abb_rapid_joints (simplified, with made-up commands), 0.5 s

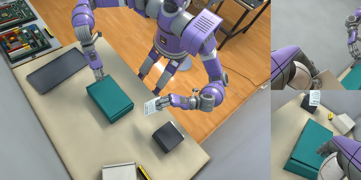R joints 94 54 -72 109 92 -65 -22, 464 -126 135, -2 -7 -100, 30 95 -7, 96, tips 15 -12 123, 21 106 124, 4 106 126, -13 107 121. L joints 3 39 33 125 110 -54 -52, 405 257 198, 52 -53 -67, -47 48 -74, 0, tips 15 -41 123, 21 -52 125, 5 -53 124, -12 -51 121. Torso joints 454. Base. Camera 799 361 960, -42 -27 -87, -68 73 10
T_ROB_R: MoveAbsJ [94.5,54.0,-72.0,109.3,92.1,-64.9,-21.6], v10, fine, tool0;
T_ROB_R: g_MoveTo 96.0;
T_ROB_R: Set_thumb [15.1,-12.1,123.0];
T_ROB_R: Set_index [21.4,105.6,124.2];
T_ROB_R: Set_middle [3.7,106.1,125.6];
T_ROB_R: Set_ring [-12.7,106.8,121.3];
T_ROB_L: MoveAbsJ [2.6,38.7,33.3,125.0,110.3,-53.6,-51.9], v10, fine, tool0;
T_ROB_L: g_MoveTo 0.0;
T_ROB_L: Set_thumb [15.1,-41.1,123.5];
T_ROB_L: Set_index [21.4,-51.5,125.2];
T_ROB_L: Set_middle [4.7,-53.2,124.4];
T_ROB_L: Set_ring [-12.4,-50.6,121.2];
Set_torso [454.1];
Set_base [0.0,0.0,0.0];

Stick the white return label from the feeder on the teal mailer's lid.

T_ROB_R: MoveAbsJ [94.8,54.7,-71.6,109.5,92.9,-65.4,-22.0], v20, fine, tool0;
T_ROB_R: Set_thumb [15.3,-11.4,123.2];
T_ROB_R: Set_index [20.9,106.4,124.0];
T_ROB_R: Set_middle [3.6,106.1,125.6];
T_ROB_R: Set_ring [-12.7,106.9,121.3];
T_ROB_L: MoveAbsJ [29.2,42.4,4.6,113.3,113.9,-60.5,-56.2], v300, fine, tool0;
T_ROB_L: g_MoveTo 0.5;
T_ROB_L: Set_thumb [16.1,-51.2,119.7];
T_ROB_L: Set_index [19.8,-43.4,121.7];
T_ROB_L: Set_middle [4.7,-50.9,123.4];
T_ROB_L: Set_ring [-12.4,-50.5,121.2];
Set_base [0.1,0.0,0.0];
